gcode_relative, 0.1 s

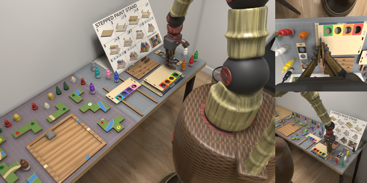R 265 -482 855, 0 0 -100, 50 86 0, 3. Base. Camera 229 581 1722, 14 -68 -72, -98 -20 0

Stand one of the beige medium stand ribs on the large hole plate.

G91 G1 X-0.1 Y-0.2 Z-1.2 A0.0 B0.0 C0.0 S0.2
